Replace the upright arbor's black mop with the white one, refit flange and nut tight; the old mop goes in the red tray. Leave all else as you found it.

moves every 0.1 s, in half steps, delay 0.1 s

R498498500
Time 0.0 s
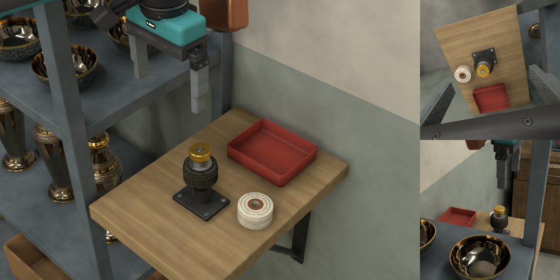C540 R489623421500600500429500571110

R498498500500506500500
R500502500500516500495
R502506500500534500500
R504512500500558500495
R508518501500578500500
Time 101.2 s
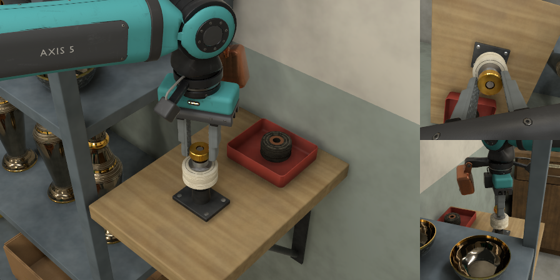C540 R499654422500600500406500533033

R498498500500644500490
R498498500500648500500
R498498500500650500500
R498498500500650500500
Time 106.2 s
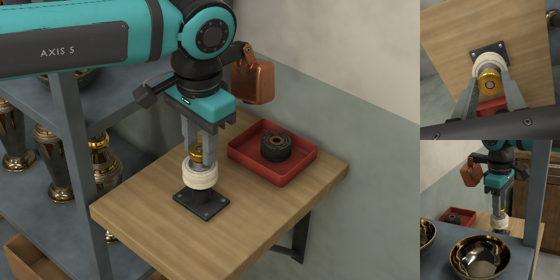C540 R499654422500600500441500581033

R498498500500640500500
R498498500500640500500
R498498500500638500500
R498498500500638500500
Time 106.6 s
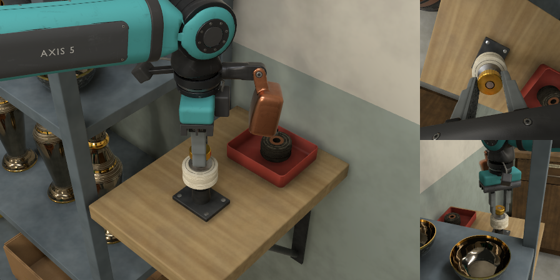C540 R499654422500600500515500599033

R498498500500640500500
R498498500500640500500
R498498500500640500500
R498498500500640500500
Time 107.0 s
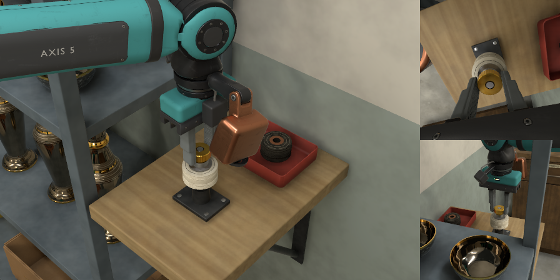C540 R499654422500600500580500560033

R498498500500634500500
R498498500500612500500
R498498500500582500500
R498498500500548500500
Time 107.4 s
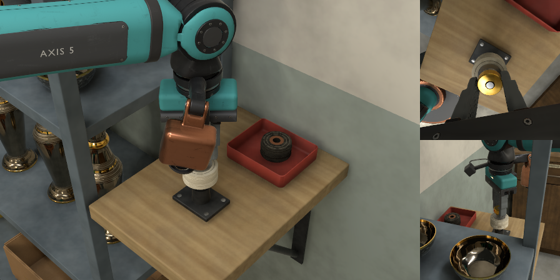C540 R499654422500600500600500494033

hold
hold
hold
hold
R498496500500504500513
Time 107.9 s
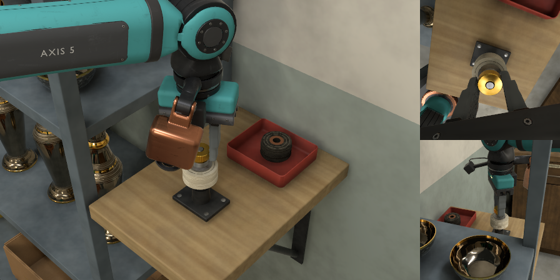C540 R499654422500600500598500481032

hold
hold
R498498500
R498496500
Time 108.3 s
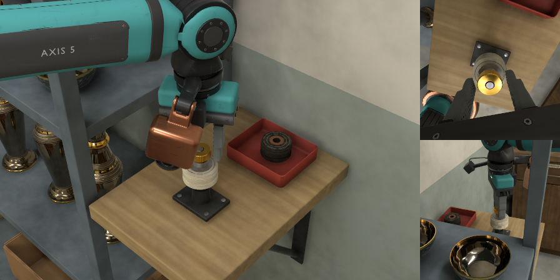C540 R499654422500600500598500479045

R496486500502500498500
R494470497502500496507
R489446495510500483500
R481428490516500470515
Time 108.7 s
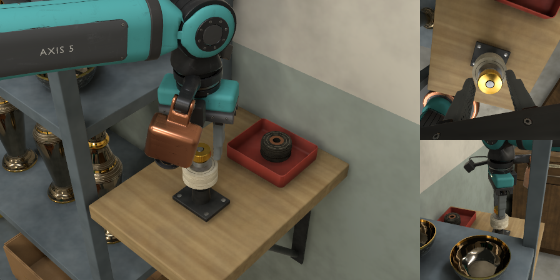C540 R499653422501600500598500479047

R471424487526500453500
R464430482531500441503
R460444481534500434500
R460450479535500430500
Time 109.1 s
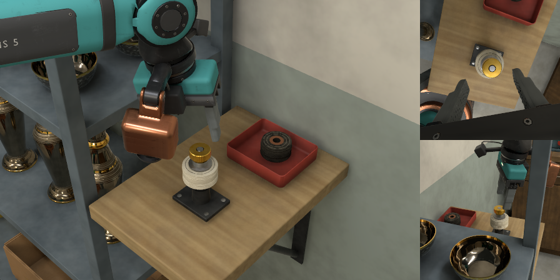C540 R496642420521597512596482478065

R460456479534500432500
R462460479534500438500
R468466484526500449500
R475474487521502462500
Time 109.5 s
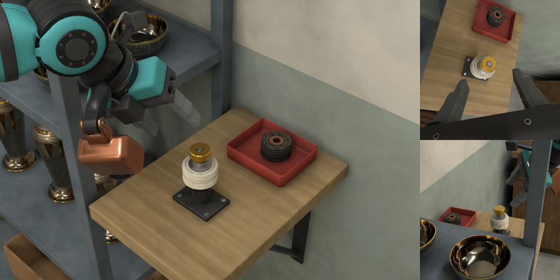C540 R490635417554579529584453472065

R483482492513502475500
R489488495508500485500
hold
hold
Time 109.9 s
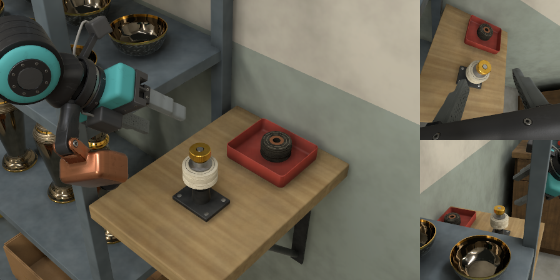C540 R487632416567566535574442466065

R498498498
hold
hold
hold
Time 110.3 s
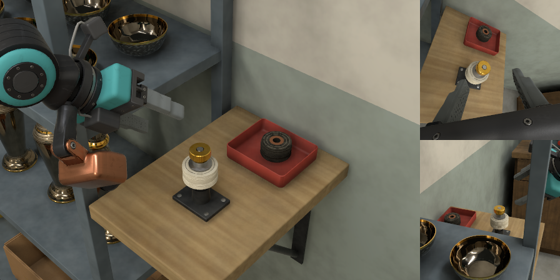C540 R486631416568564536574441466065

hold
hold
hold
hold
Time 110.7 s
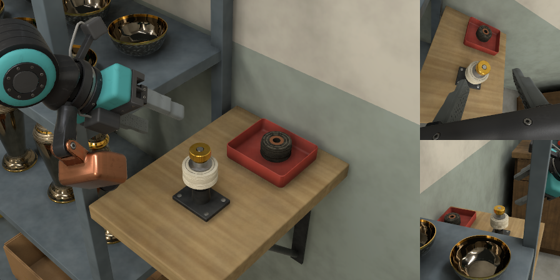C540 R486631415568564536574441466065

hold
hold
hold
hold
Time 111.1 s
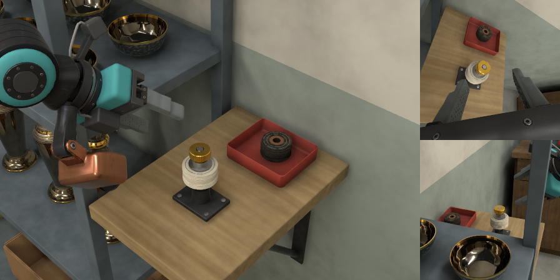C540 R486631415568564536574441466065

done
